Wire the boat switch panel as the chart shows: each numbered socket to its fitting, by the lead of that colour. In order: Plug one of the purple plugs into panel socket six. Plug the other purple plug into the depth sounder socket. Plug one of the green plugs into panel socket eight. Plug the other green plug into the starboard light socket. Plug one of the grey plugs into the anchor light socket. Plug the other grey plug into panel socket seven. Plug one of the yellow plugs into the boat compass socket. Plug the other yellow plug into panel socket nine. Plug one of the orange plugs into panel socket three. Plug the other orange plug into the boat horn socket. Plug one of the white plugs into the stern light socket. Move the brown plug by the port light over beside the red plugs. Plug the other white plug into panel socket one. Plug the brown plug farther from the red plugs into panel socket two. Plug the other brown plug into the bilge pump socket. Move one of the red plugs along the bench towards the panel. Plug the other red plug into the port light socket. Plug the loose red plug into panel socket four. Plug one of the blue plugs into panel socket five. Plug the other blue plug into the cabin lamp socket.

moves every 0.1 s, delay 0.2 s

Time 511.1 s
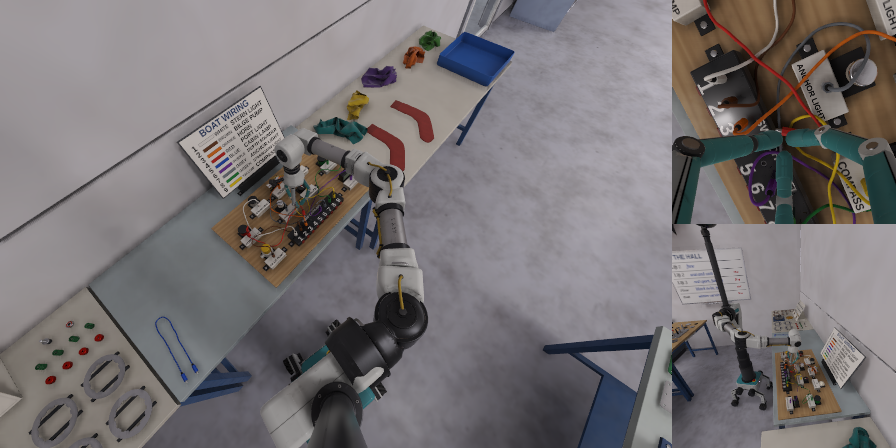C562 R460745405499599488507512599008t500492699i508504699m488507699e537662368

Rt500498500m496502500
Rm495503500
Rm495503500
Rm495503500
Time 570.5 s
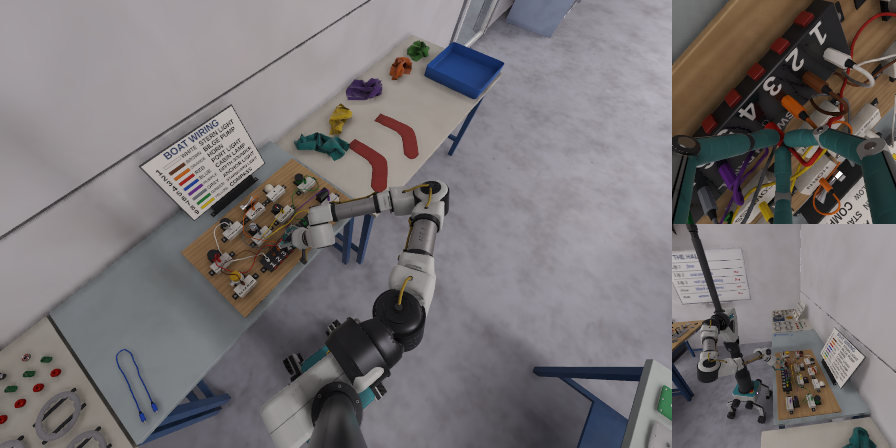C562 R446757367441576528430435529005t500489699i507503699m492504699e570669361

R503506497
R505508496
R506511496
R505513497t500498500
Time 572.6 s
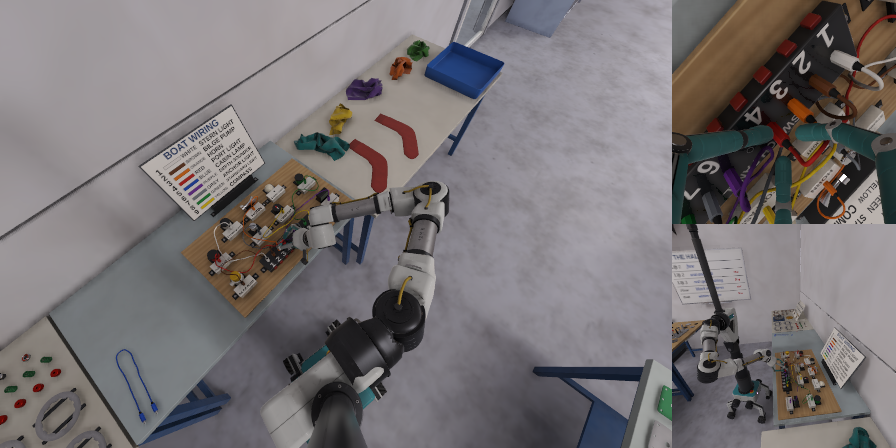C562 R447758367441576527430435530024t500482699i517509699m483509699e571670360

R510485493
R508489494
hold
R501497498
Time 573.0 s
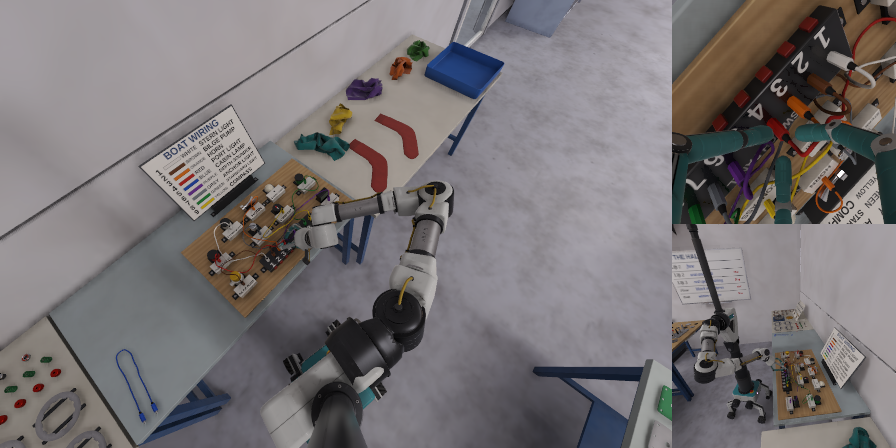C562 R449755366441576527430435530024t500482699i516509699m484509699e574668359

hold
hold
hold
R499487498500501499500
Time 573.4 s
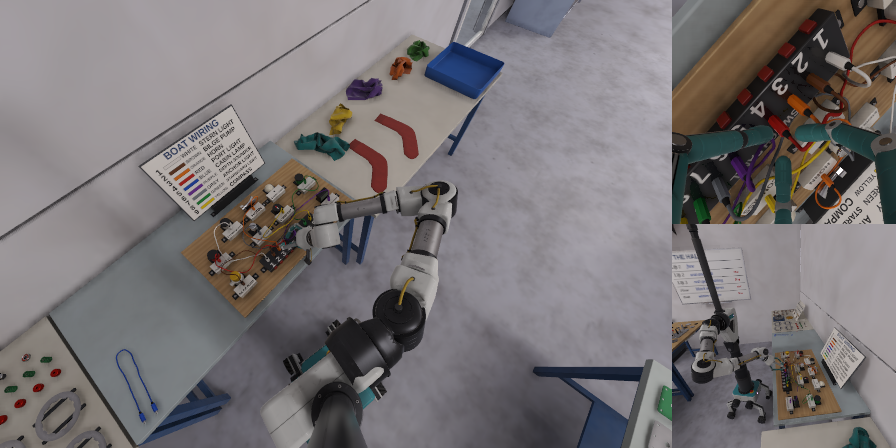C562 R451754365441576527430435530024t500482699i516509699m484509699e575667358

R498475497499502497500
R493464492496506493500e485482509
R488463485493510488500e467483516
R480468477491512484500e447485522
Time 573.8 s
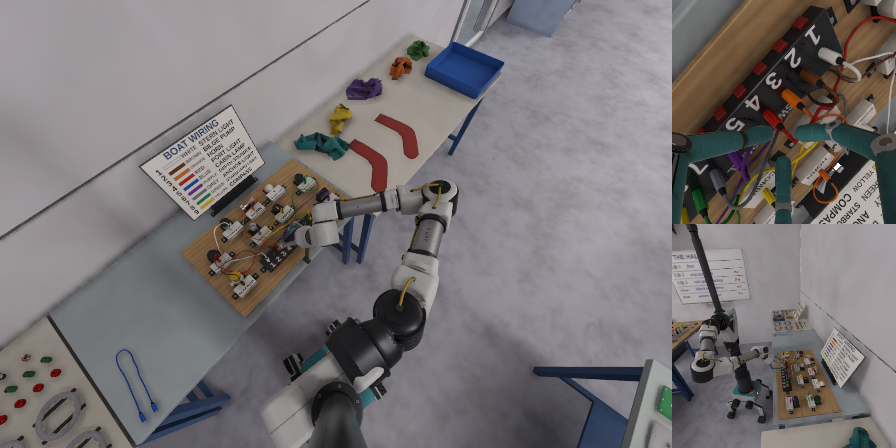C562 R450749365443577527429437531024t500482699i516509699m484509699e575666359

R475476471490513483500
R472484466490514483500
R472490464489514484500
R472495463488514484500
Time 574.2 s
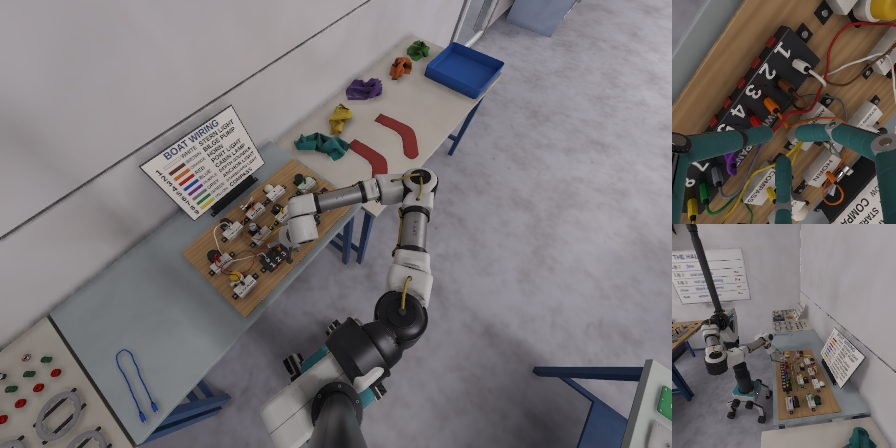C562 R446741359458587526426451545024t500482699i516509699m484509699e559661365

R472496464487514485500
R472497464487514485500
R472498465486514486500
R472499465486514487500
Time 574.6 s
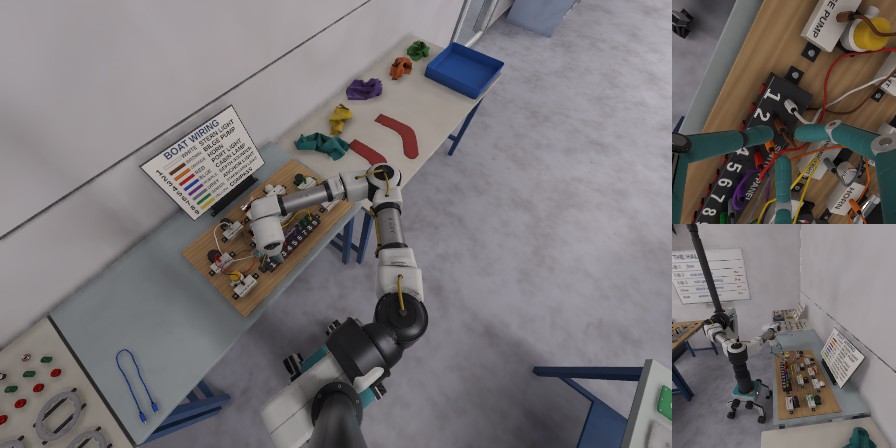C562 R438739345481597517428475565024t500482699i516509699m484509699e534661369

R474499468486513488500
R482499477491509492500
R491499487
hold
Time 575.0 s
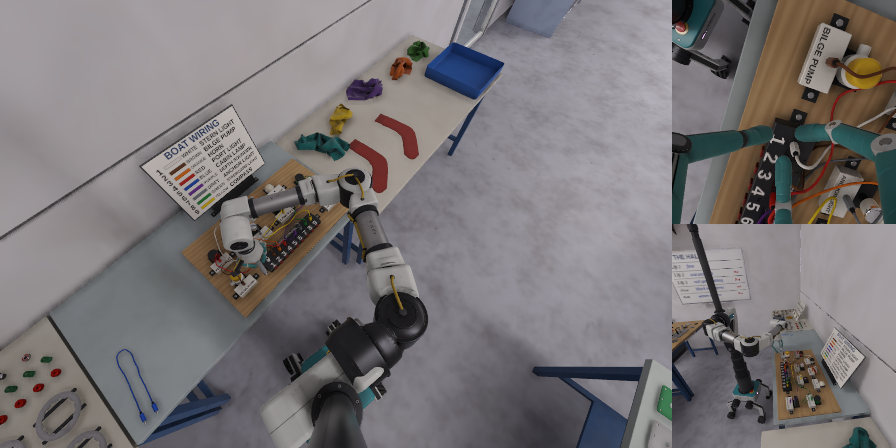C562 R431739335497600504436495577024t500482699i516509699m484509699e514663366

hold
hold
hold
hold
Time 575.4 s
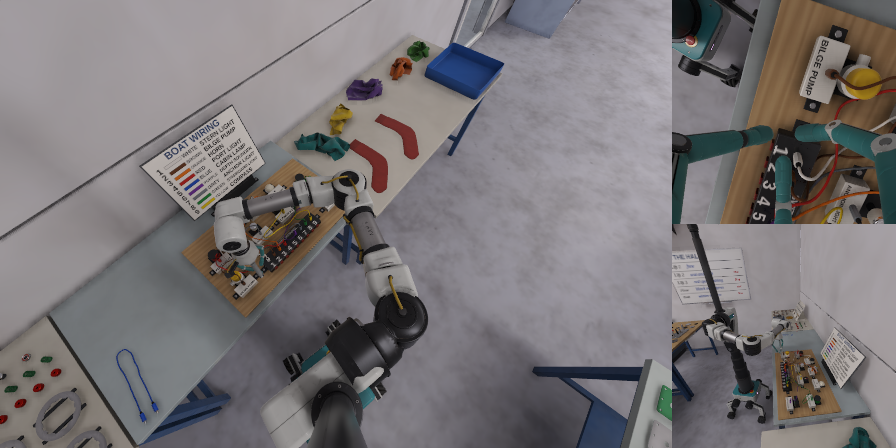C562 R429739332501600500439500579024t500482699i516509699m484509699e510663366

hold
hold
R500500499
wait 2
B501502503
B503511514
B506524529
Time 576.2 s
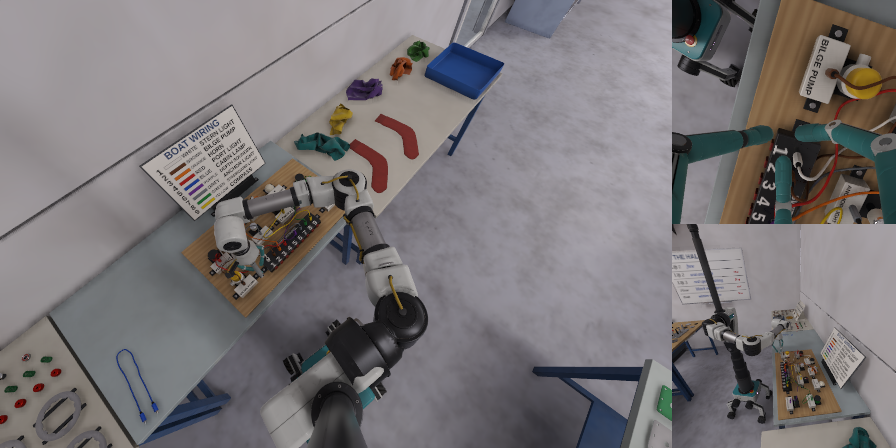C562 R429739332500600500439500579024t500482699i516509699m484509699e511664365

B509538543
R492499494500500499500 B511549556
R493499494 B512558566
B513563573
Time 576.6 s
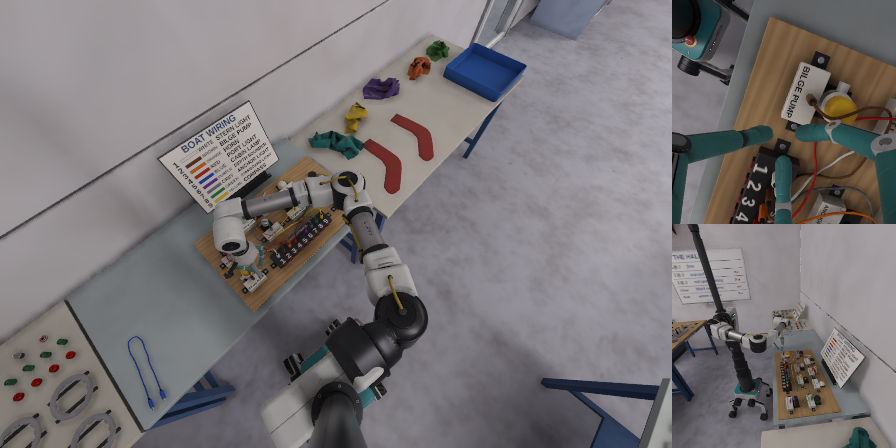C562 R425739329500600500439500579024t500482699i516509699m484509699e504663362

B514565576
B514563576
B513559571
B511553564
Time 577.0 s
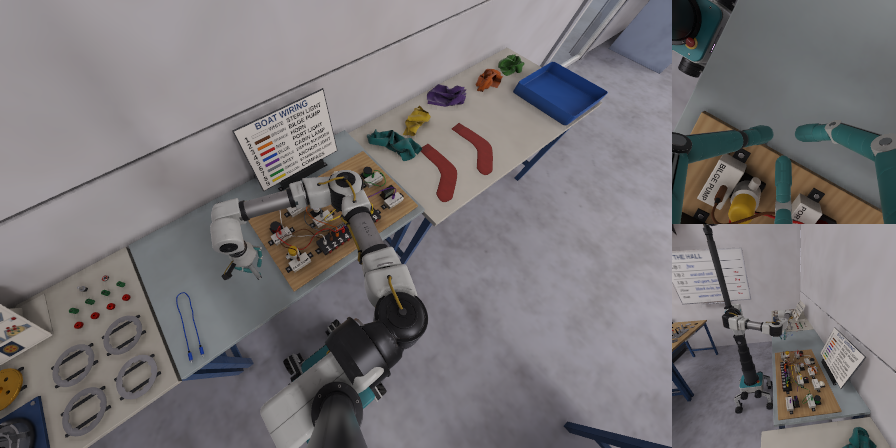C562 R427739330501600500439501579024t500482699i516509699m484509699e507664363

B509544553
B507533540
B505520524
B502508510
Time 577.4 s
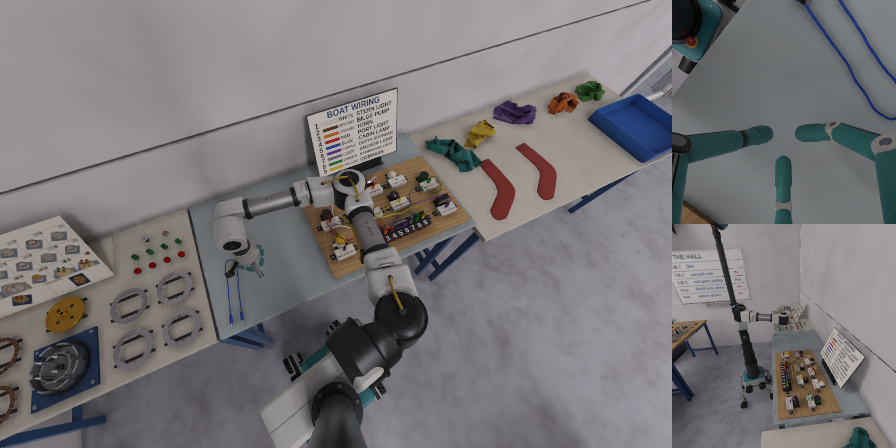C562 R431739332501600500439501579024t500482699i516509699m484509699e513664366

hold
hold
hold
hold
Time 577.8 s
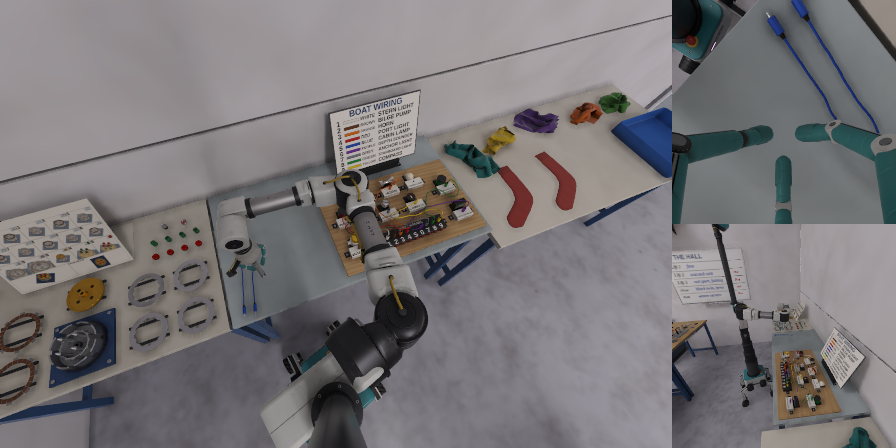C562 R432739333501600500439501579024t500482699i516509699m484509699e516664368

hold
hold
hold
hold
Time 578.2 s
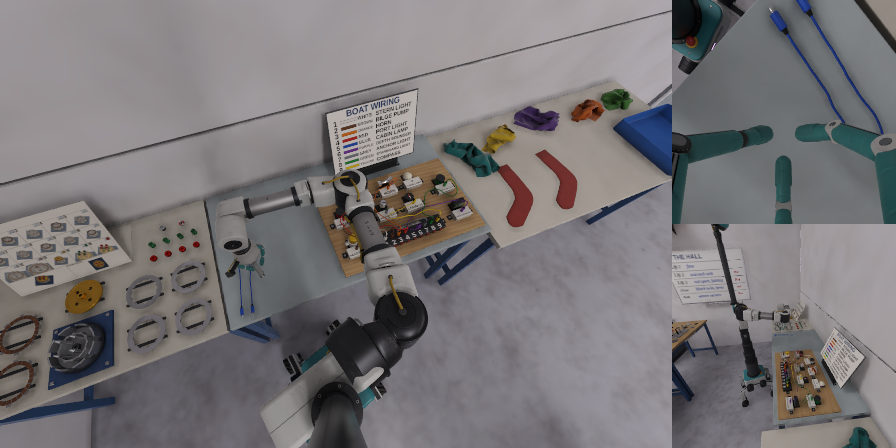C562 R429739332500600500439501579024t500482699i516509699m484509699e511664365

hold
R493499489496504497500
R485499479491507494500
R478500471487510492500
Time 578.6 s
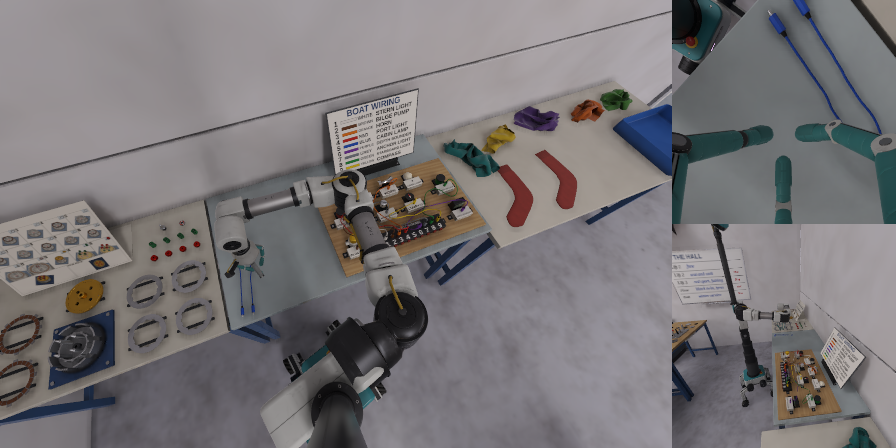C562 R429739332500600500439500579024t500482699i516509699m484509699e511664365

R476501469486511491500
R476506469486512491500
R479512471485512492500
R482522476485512493500
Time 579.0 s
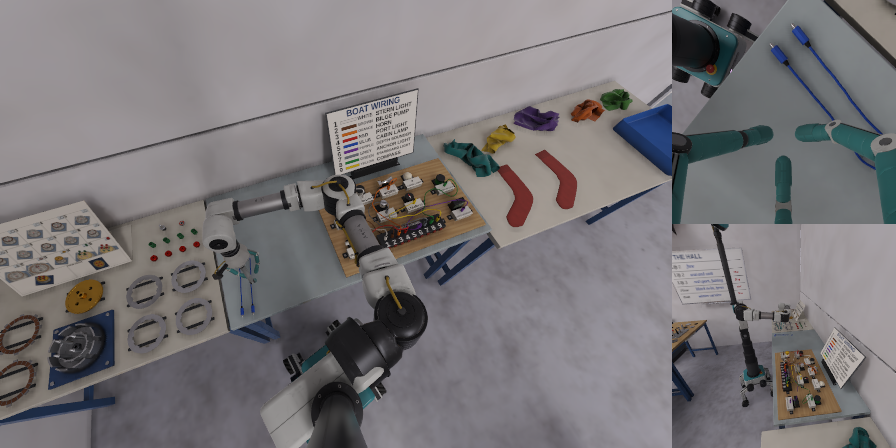C562 R424739323508599487448515584024t500482699i516509699m484509699e502667362

R487530483484512493500
R492536490485512494500
R496538495485511495500
R498534498489508497500
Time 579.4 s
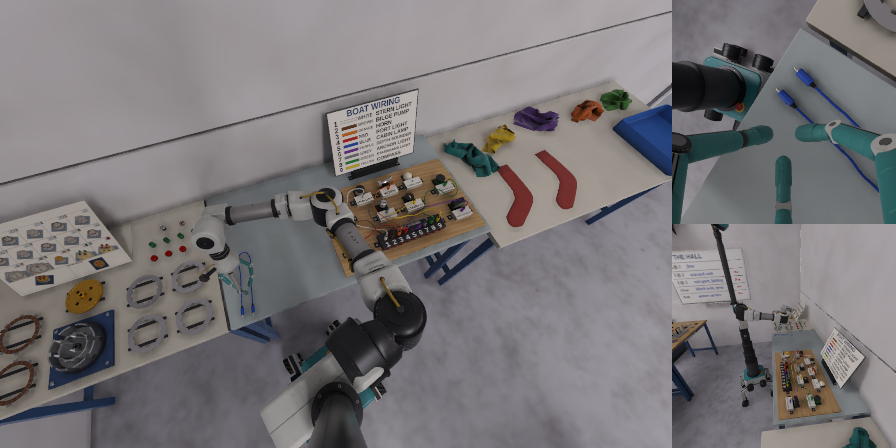C562 R419744315514595471460532586024t500482699i516509699m484509699e494675357

R499527499493505498500
R499516499
hold
hold
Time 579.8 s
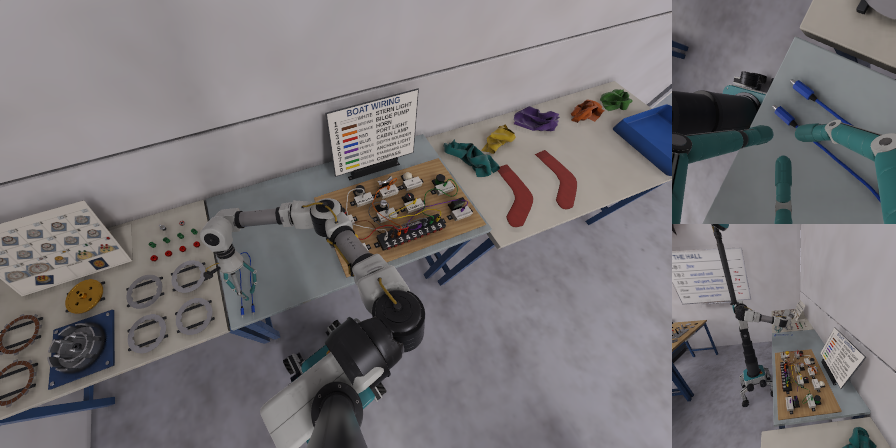C562 R417757312515587453474549583024t500482699i516509699m484509699e494685354

hold
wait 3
R499499498
hold
hold
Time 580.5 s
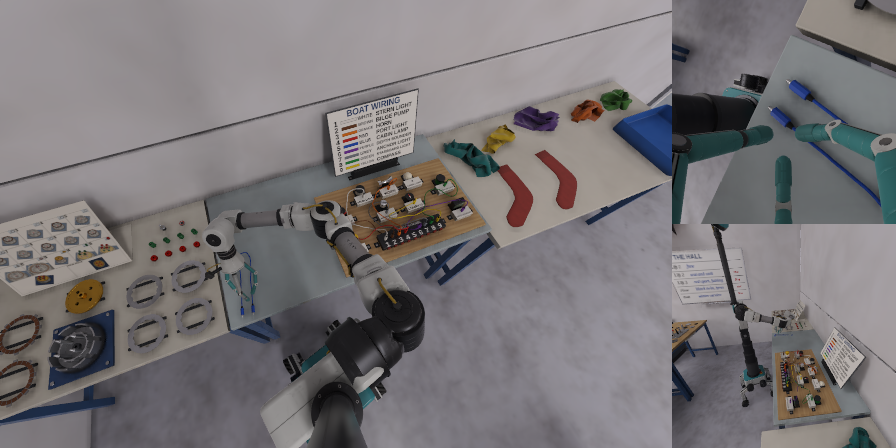C562 R417759312515587453474550583024t500482699i516509699m484509699e494686353

R501506495494502499500
R503514492489504497500
R504521489484506496500
R504523489484506496500
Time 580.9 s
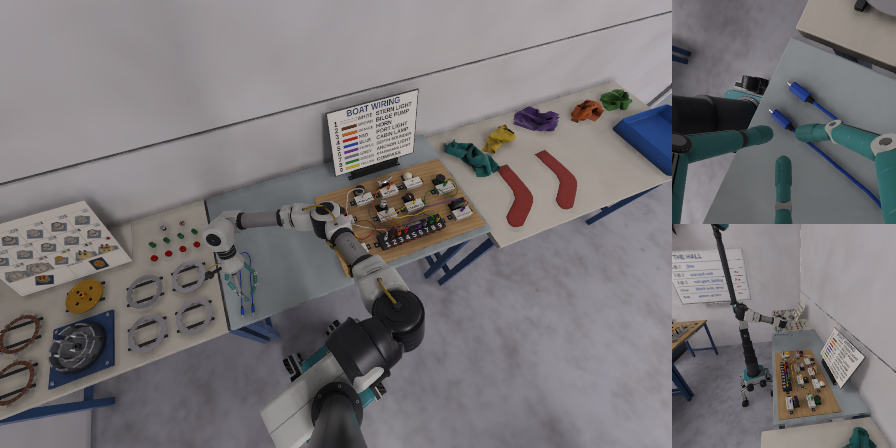C562 R417760311515585450475552582024t500482699i516509699m484509699e494687353

R503524489486505497500
R503524490489504497500
R502522492493502498500
R501518495
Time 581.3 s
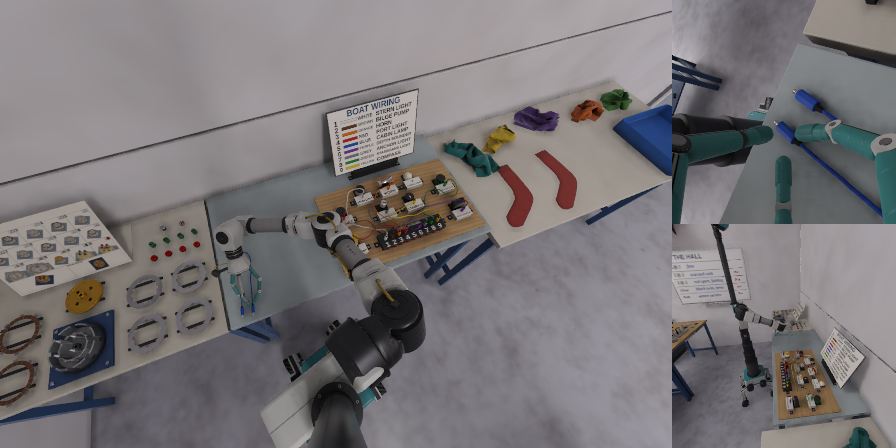C562 R418767307515574434483567572024t500482699i516509699m484509699e495696349

R501511497
hold
hold
Ri500503501m501503501
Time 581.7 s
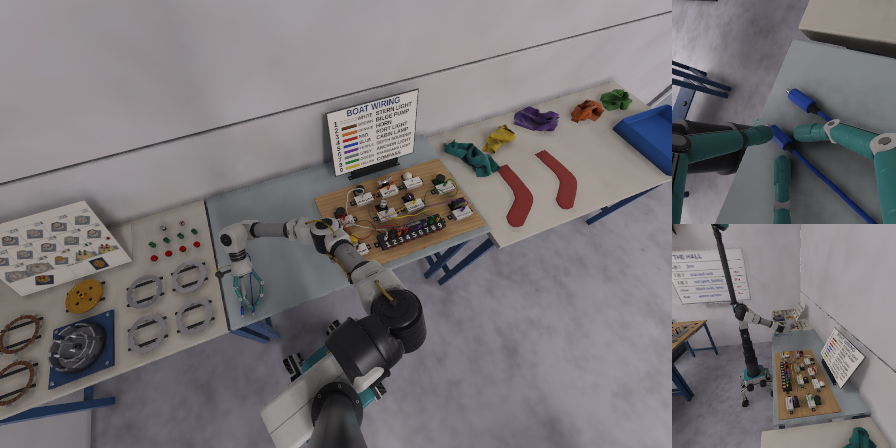C562 R418772305515570431485571569023t500482699i516507699m484507699e494700346

hold
Rm500504501
Rt500505500i487496498m513496498
Rm514496498
R500501498i491497499m511497498
Ri493498499m507499498
hold
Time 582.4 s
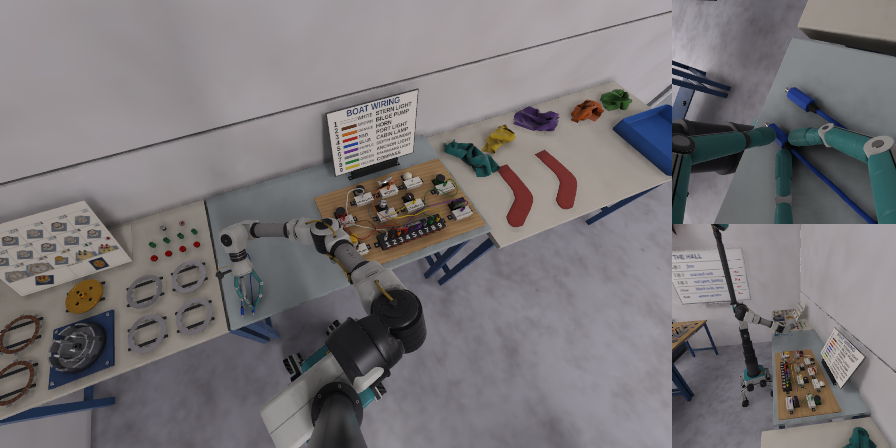C562 R419773305515571431485571569013t500485699i510506698m490505698e494700346

Ri492499498
hold
hold
hold
hold
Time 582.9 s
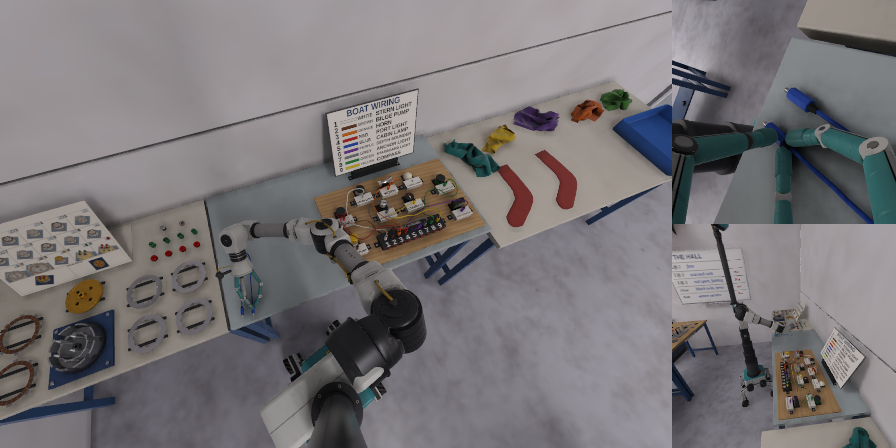C562 R419773305515571431485571569008t500487699i508504699m492504698e494700346

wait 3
R500498499
R500496499
R500494499
R500490498
R500487498
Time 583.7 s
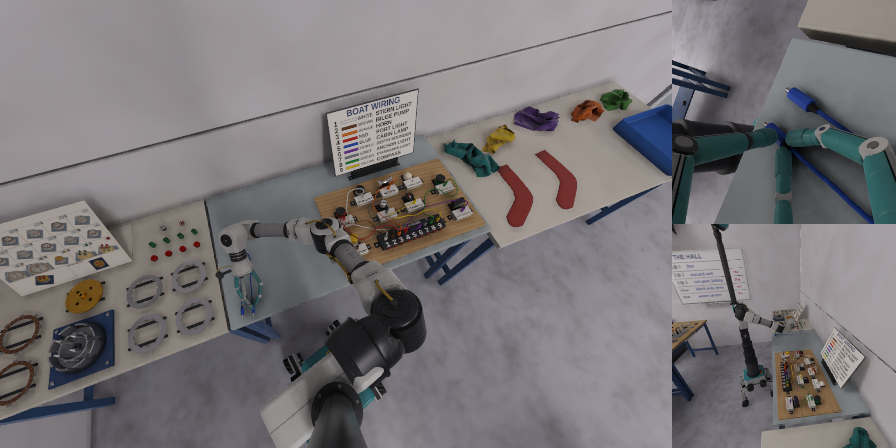C562 R419773305515571431485571569008t500487699i508504699m492504698e494700346

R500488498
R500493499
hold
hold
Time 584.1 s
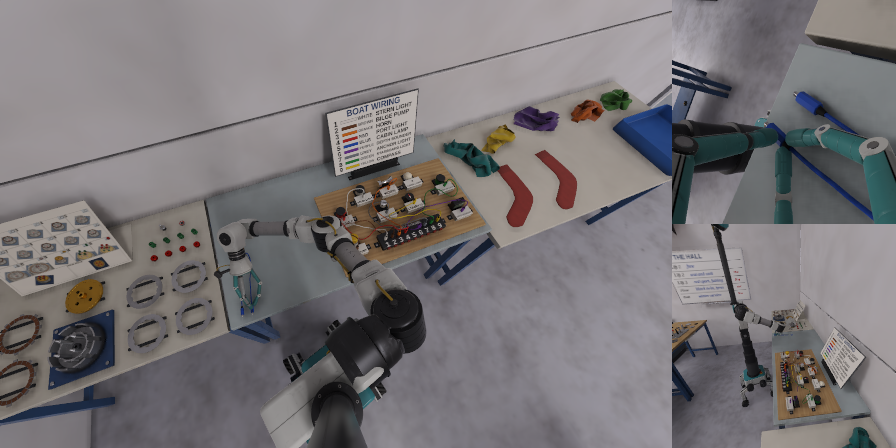C562 R419769305515571431485571569008t500487699i508504699m492504698e495699347

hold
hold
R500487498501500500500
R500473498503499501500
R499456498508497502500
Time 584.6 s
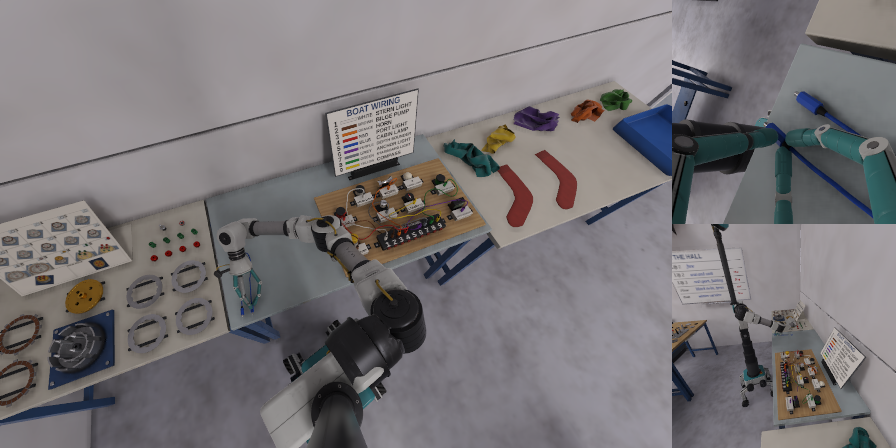C562 R419769305515571431485571569008t500487699i508504699m492504698e495699347

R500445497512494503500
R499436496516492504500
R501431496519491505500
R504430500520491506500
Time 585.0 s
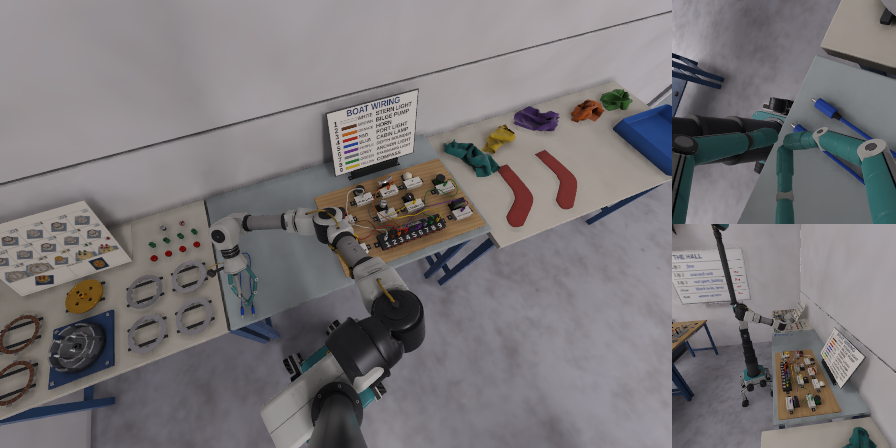C562 R419755305516577439480563575004t500487699i505504698m495504697e496692351

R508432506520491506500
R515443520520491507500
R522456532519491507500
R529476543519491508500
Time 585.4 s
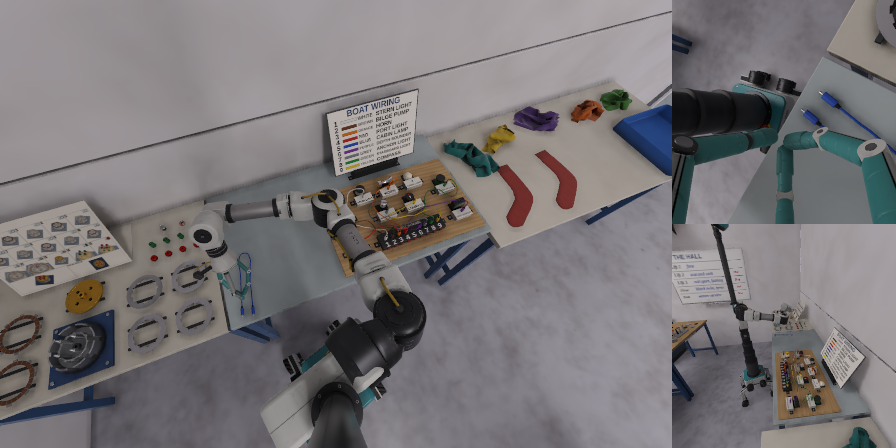C562 R420735307515589457469545584004t500487699i505504698m495504697e495676358

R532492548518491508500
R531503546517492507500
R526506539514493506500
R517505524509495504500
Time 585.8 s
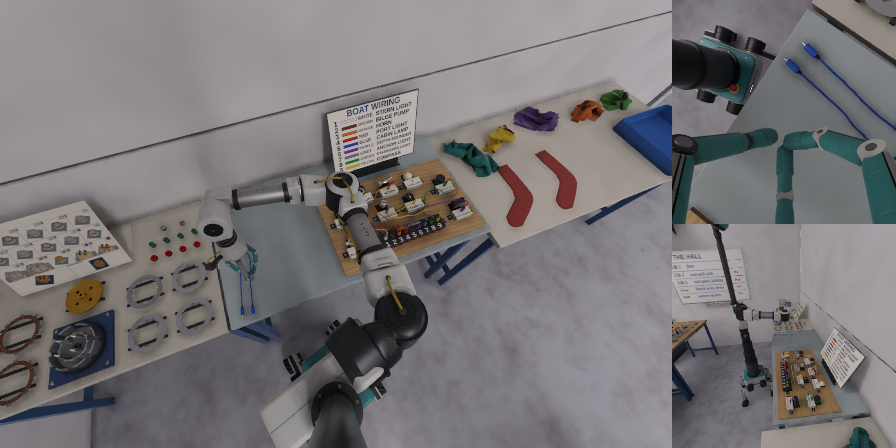C562 R429726324508598483456519588004t500487699i505504698m495504697e505664364

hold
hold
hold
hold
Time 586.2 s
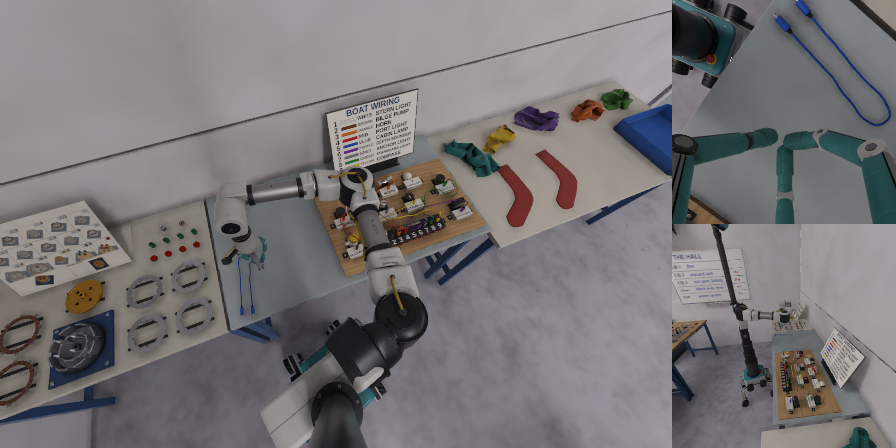C562 R434727333504600493450508586004t500487699i505504698m495504697e514661367

hold
R493503492t500496500i510505502m490505502
R486507484499501500500t500495500i511506502m489505502
R476513475495502497500
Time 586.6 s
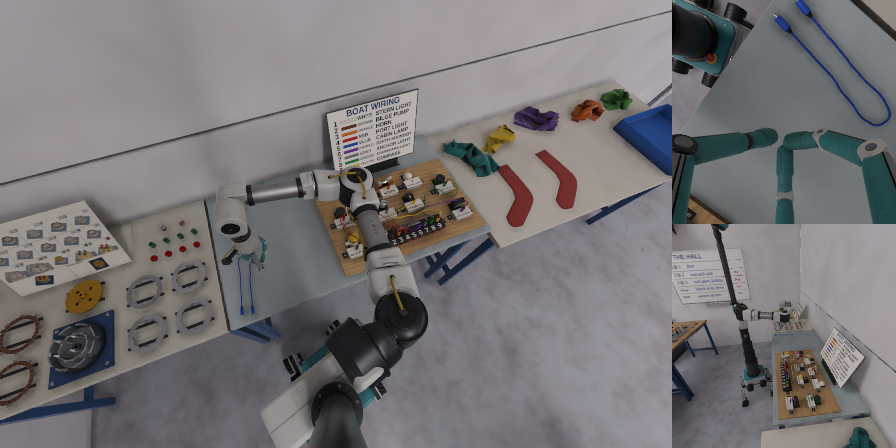C562 R434728333504600493450508586004t500487699i505504698m495504697e514661367

R470517470490504495500
R466524467486506492500
R465530466484507492500i501500500
R469539469483508492500
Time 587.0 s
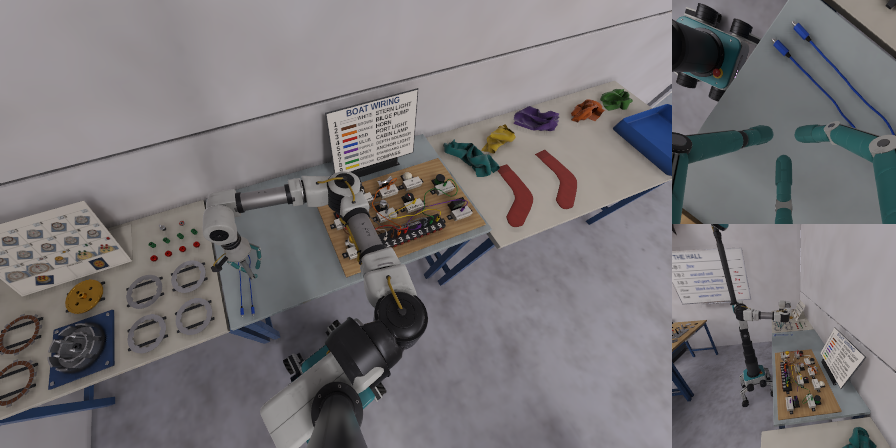C562 R426732325508599486453516587023t500482699i515509700m484509699e506664364

R474545475482508493500
R483548484483507494500
R490546492485506495500
R496539497490505497500
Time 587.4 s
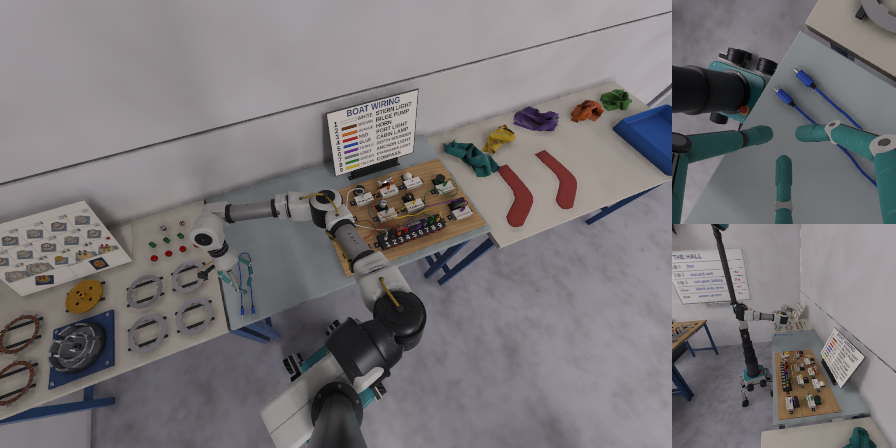C562 R417745314515592465464538585024t500482699i516509700m484509699e494676357

R499530498494503498500
R500517499
R500508499
hold
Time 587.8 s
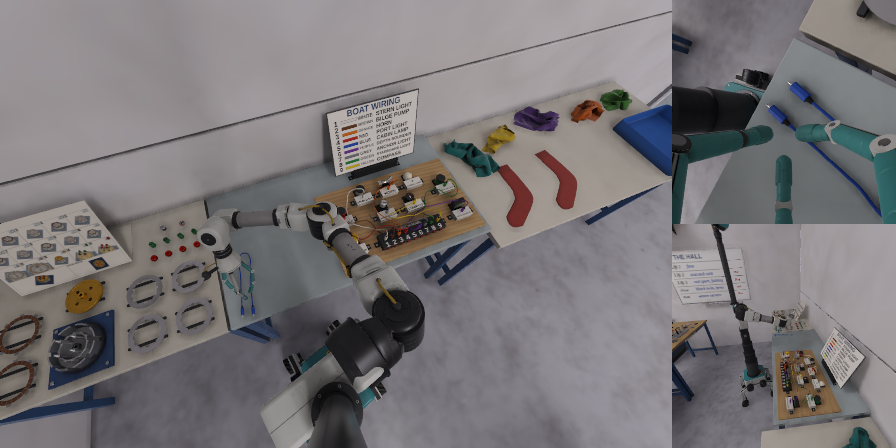C562 R416758312517587453470550581024t500482699i516509700m484509699e492686352

hold
hold
R502506494495502498500
R505513489490504497500
R507521485485505495500
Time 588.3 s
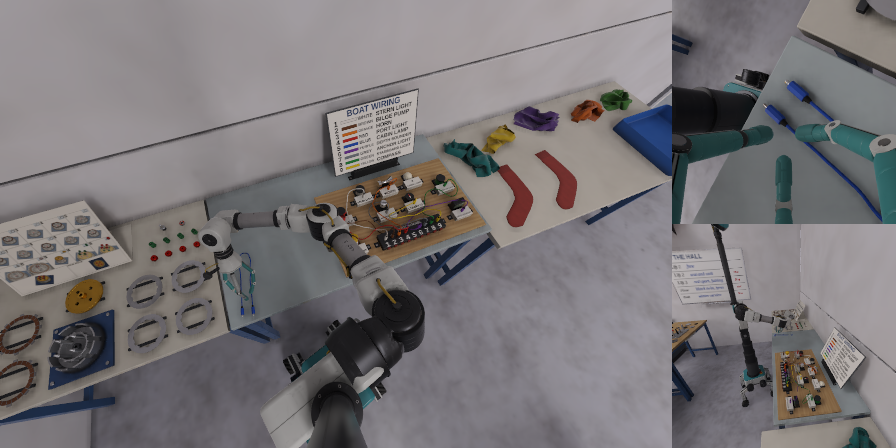C562 R416759312517587453470550581024t500482699i516509700m484509699e492687352

R507522485484506495500
R506524485486505496500
R505524487489504497500
R503522491493502498500
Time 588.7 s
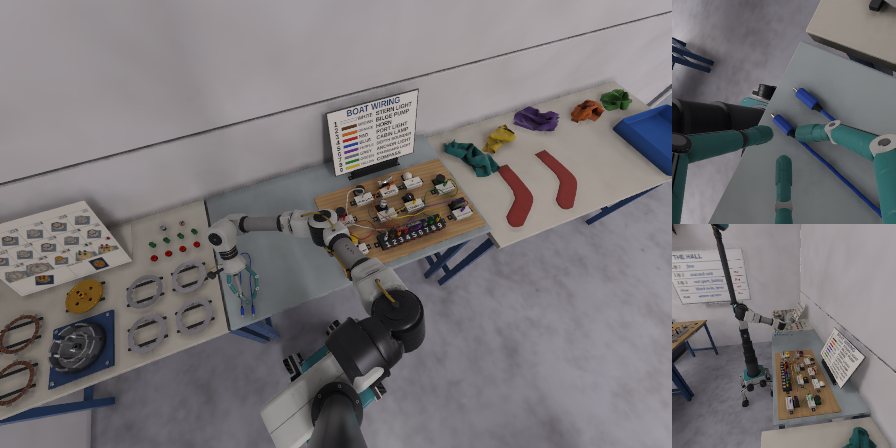C562 R417764308518578440477562575024t500482699i516509700m484509699e492694349

R502518494
R501511497
hold
hold
